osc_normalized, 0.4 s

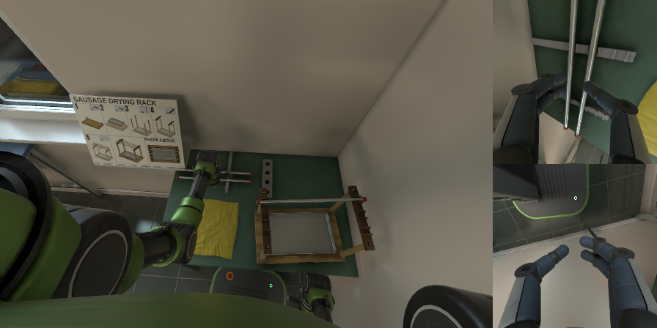R 105 -220 750, 7 0 -100, 100 0 7, 16, tips 0 -18 145, 12 16 146, -12 16 146. L 548 253 881, 50 7 -86, -85 -12 -51, 24, tips 0 21 145, 12 -20 147, -12 -20 146. Base. Camera 98 14 1825, 49 10 -86, 20 -98 0

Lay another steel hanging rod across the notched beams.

[0.001, 0.002, 0.000, 0.000, 0.000, 0.000, 0.75, 0.000, 0.000, 0.000, 0.000, 0.000, 0.000, 0.000, 0.000, 0.000, -0.010, 0.080, -0.072, -0.003, 0.015, 0.005, 0.62, 0.000, 0.000, 0.000, 0.000, 0.000, 0.000, 0.000, 0.000, 0.000, 0.000, 0.000, 0.000]
